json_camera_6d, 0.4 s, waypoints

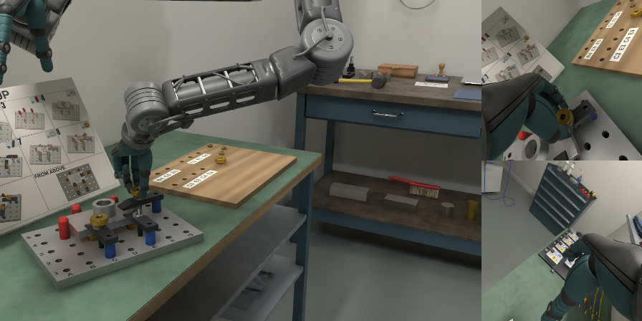R -296 -123 665, -1 95 32, -22 31 -92, 96, tips 15 -12 123, 21 106 124, 4 106 125, -13 107 122. L -215 61 1029, 0 95 31, 56 26 -78, 25, tips 16 -27 124, 24 -68 125, 7 -67 124, -10 -41 63. Base. Camera 471, 1 -95 -32
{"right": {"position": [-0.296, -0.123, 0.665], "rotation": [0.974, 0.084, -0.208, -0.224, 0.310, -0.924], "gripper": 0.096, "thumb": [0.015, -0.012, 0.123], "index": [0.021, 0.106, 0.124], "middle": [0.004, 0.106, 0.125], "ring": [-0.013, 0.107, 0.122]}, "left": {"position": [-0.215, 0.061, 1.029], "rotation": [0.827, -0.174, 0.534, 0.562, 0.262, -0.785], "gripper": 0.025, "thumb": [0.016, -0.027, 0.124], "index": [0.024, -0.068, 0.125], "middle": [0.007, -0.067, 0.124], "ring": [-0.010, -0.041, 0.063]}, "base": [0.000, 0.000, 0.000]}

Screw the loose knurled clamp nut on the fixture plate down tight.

{"right": {"position": [-0.296, -0.123, 0.665], "rotation": [0.974, 0.084, -0.208, -0.224, 0.310, -0.924], "gripper": 0.096, "thumb": [0.015, -0.012, 0.123], "index": [0.021, 0.106, 0.124], "middle": [0.004, 0.106, 0.125], "ring": [-0.013, 0.107, 0.122]}, "left": {"position": [-0.217, 0.058, 1.029], "rotation": [0.944, 0.113, -0.309, -0.329, 0.296, -0.897], "gripper": 0.010, "thumb": [0.016, -0.039, 0.120], "index": [0.023, -0.059, 0.123], "middle": [0.006, -0.062, 0.123], "ring": [-0.010, -0.042, 0.058]}, "base": [0.000, 0.000, 0.000]}
